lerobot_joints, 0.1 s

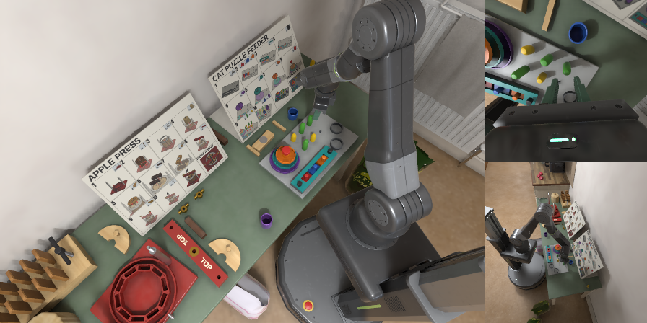R joints -1 44 99 3 37 -54, 502 -53 99, 1 3 -100, 79 -61 -1, 30. Torso joints 434. Base. Camera -38 448 1068, 43 -15 -89, -39 -92 -3
{"j1.pos": -0.8, "j2.pos": 43.7, "j3.pos": 98.9, "j4.pos": 2.5, "j5.pos": 36.8, "j6.pos": -53.5, "grip.pos": 28, "t1.pos": 434.3, "forward.pos": 0.0, "left.pos": 0.0, "turn_left.pos": 0.0}

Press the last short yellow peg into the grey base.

{"j1.pos": 2.8, "j2.pos": 47.1, "j3.pos": 90.5, "j4.pos": 4.1, "j5.pos": 40.9, "j6.pos": -59.1, "grip.pos": 28, "t1.pos": 434.3, "forward.pos": 0.0, "left.pos": 0.0, "turn_left.pos": 0.0}
